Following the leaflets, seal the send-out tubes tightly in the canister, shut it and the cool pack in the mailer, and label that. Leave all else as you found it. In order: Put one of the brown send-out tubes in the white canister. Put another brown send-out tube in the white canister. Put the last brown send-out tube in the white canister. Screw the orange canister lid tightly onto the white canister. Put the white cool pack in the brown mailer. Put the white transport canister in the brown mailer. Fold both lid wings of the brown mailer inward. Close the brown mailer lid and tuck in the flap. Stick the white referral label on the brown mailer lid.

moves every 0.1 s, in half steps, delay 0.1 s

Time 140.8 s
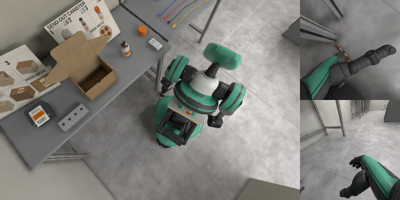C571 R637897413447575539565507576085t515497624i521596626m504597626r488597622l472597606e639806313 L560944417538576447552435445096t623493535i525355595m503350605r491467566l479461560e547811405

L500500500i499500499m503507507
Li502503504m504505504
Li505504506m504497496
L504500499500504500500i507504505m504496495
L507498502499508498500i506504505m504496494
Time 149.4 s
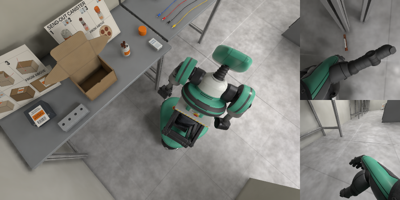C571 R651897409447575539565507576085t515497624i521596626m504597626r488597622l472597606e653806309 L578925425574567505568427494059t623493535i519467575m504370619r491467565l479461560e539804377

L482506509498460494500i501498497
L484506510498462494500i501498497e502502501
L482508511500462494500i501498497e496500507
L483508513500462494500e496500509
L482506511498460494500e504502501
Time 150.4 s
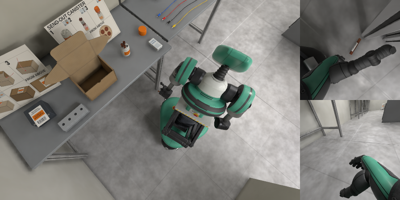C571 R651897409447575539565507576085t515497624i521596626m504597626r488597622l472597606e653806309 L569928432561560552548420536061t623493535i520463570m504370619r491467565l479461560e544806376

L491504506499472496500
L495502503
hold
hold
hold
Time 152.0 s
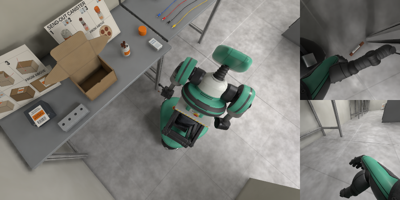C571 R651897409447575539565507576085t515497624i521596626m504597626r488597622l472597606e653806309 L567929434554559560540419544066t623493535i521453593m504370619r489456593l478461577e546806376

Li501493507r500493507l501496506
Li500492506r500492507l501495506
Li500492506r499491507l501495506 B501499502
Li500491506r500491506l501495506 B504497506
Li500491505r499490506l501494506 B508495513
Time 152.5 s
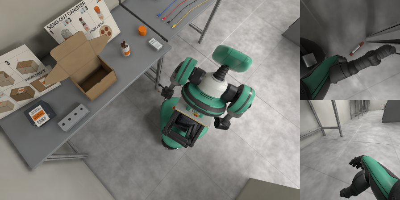C571 R651897410447575539565507576085t515497624i521596626m504597626r488597622l472597606e654806309 L567929434553559561539419544072t623493535i521441604m504370619r488443604l475460584e546806376

Li500490505r500490505l501494506 B512492520
Li500490504r499489505l502493506 B517489528
Li500489504r499489504l504493505 B521486535
Li501489503r499489503l504491505 B525484542
Li501489502r500488503l504490505 B529482549
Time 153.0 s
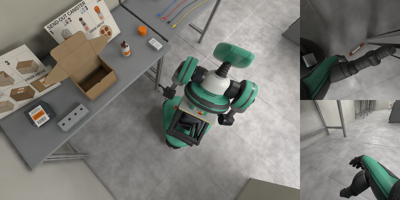C571 R652897420443575533557507582085t515497624i521596626m504597626r488597622l472597606e666806320 L566929435547559566535419548081t623493535i522424611m504370619r487426612l473448595e551806375

Li501488502r500488502l503490504 B534480555
Li501488501r499488501l503489503 B537477561
Li501488500r499487500l502489503 B541475566
Li501488499r499487500l501489502 B544474571
Li500488499r499487499l501489501 B547473575
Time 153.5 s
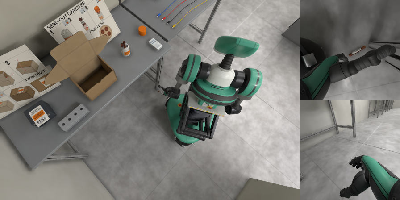C571 R652897442437575520538507592085t515497624i521596626m504597626r488597622l472597606e686806347 L564929438532559574524419554090t623493535i523405612m504370619r486405614l473431601e562806376

Li500488498r499487498l500488501 B548471579
Li501488497r499487497l500488500 B551470582
Li501488496r499487496l499488499 B553469585
Li501491498r499490497l498488499 B554469588
Li500494499r500493498l498488498 B555469589
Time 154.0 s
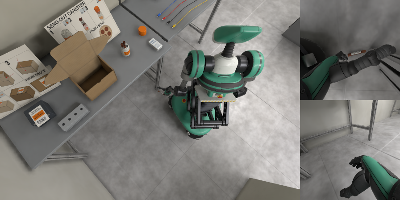C571 R643897469434575501510507599085t515497624i521596626m504597626r488597622l472597606e703806388 L560929441509559580508419559096t623493535i524386608m504370619r485385610l471411601e576806381

Li500496500r500495500l497489497 B556468590
Li500496499r500496500l497489496 B556468590
Li500496499r500496500l497489495 B555468589
Li500496499r499495499l497489495 B555469588
Lr499495499l498491495 B554469587
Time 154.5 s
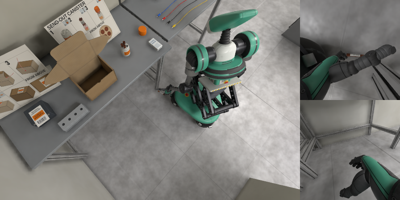C571 R626897494437575481479507597085t515497624i521596626m504597626r488597622l472597606e707806436 L556929442484559579489419558096t623493535i524380607m504370619r484377609l467393595e589806390

Li500497500r499495499l498494497 B552470585
Li500497500r500495499l498495497 B550470581
Li501497500r500495498l498496498 B548472578
Li501496499r500495498l499496498 B545473574
Li501496499r500495497l499496498 B542475569
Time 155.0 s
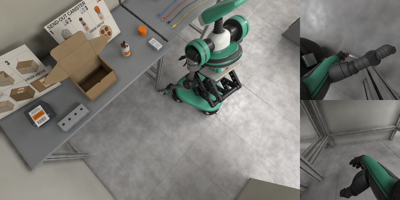C571 R604897512445575464453507588085t515497624i521596626m504597626r488597622l472597606e698806478 L551929442463559572474419553096t623493535i525374607m504370619r484369607l464384591e597806401

Li500496499r500496498l499496497 B539476564
Li500496498r500496498l499496497 B536478558
Li500496498r499496498l499496496 B532480553
Li500496498r499496497l499497497 B528482546
Lr499496497 B524485540
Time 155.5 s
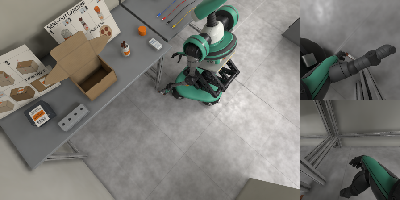C571 R587897520452575455437507578085t515497624i521596626m504597626r488597622l472597606e688806501 L548929441450559564464419547096t623493535i526368605m504370619r483362603l462378586e601806409

Li500497499r500496497 B520487533
Li500497498r500497497 B516490526
Li500497498r500497497 B511493518
Li500497498 B506496510
hold
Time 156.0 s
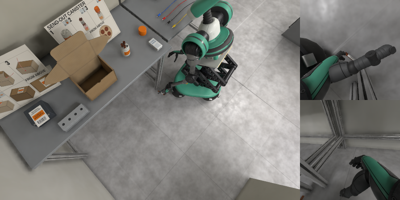C571 R578897523457575450430507571085t515497624i521596626m504597626r488597622l472597606e678806516 L547929441444559558460419543096t623493535i526363601m504370619r482356598l462376585e603806415

Li501497498
Li501497498
Li501497498
Li500497497
Li500498498
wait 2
L504506491500498500500
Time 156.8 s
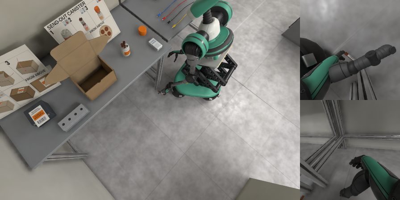C571 R578897523457575450430507571085t515497624i521596626m504597626r488597622l472597606e678806517 L547929441444559558460419543096t623493535i527356597m504370619r482356598l462376585e603806415

L509514481
L512520476500496500500
L513520478
L510520483502498499500
L508518483500498500500
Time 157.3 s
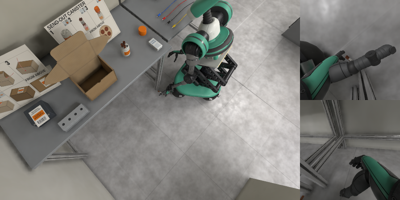C571 R578897523457575450430507571085t515497624i521596626m504597626r488597622l472597606e678806517 L549933437443559557459419542096t623493535i527356597m504370619r482356598l462376585e597807413

L504518484
L502516491
L499514496
L499512498
L500512500
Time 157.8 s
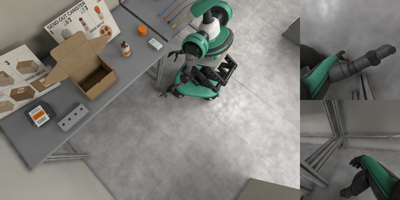C571 R578897523457575450430507571085t515497624i521596626m504597626r488597622l472597606e678806516 L550937434442559557459419542096t623493535i527356597m504370619r482356598l462376585e591808415

L498512501
L498514501
L501512502
hold
hold
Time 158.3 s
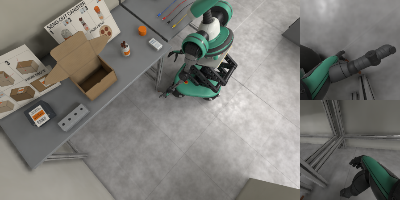C571 R578897523457575450430507571085t515497624i521596626m504597626r488597622l472597606e678806516 L549940434442559557459419542096t623493535i527356597m504370619r482356598l462376585e588810423

hold
hold
L500502500498500501500
L501502502497498503500
L501502504495498503500
hold
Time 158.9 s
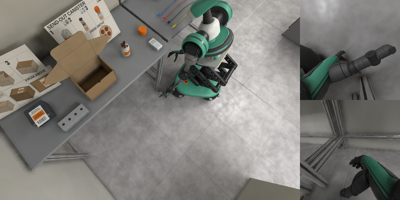C571 R578897523457575450430507571085t515497624i521596626m504597626r488597622l472597606e678806517 L549940435441559555459419543096t623493535i527356597m504370619r482356598l462376585e588810425

L499500502496500501500
L495500503
L493500504
L492500502
L492500502
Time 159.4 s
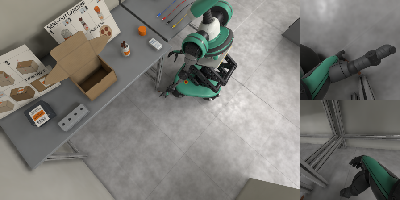C571 R578897523457575450430507571085t515497624i521596626m504597626r488597622l472597606e678806517 L548941435441560554460420545096t623493535i527356597m504370619r482356598l462376585e587810426

L492498502
L492498502
L494500502
L492500502
L493500504
